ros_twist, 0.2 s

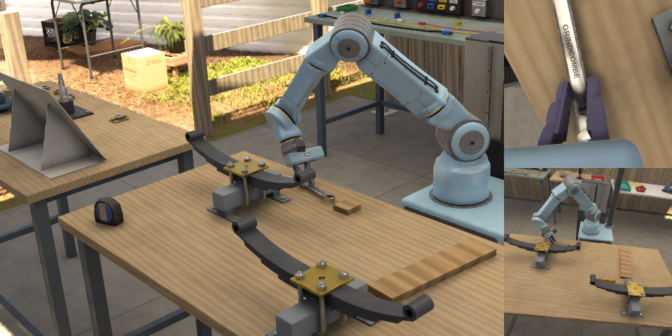R 374 -284 15, 14 53 -84, 97 -25 0, 18. Camera 1645 1115 824, -57 -73 -37, -77 64 -7

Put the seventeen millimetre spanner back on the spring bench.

twist: {linear: {x: 0.000, y: 0.000, z: 0.000}, angular: {x: 0.00, y: 0.00, z: 0.00}}
gripper: {position: 0.029}
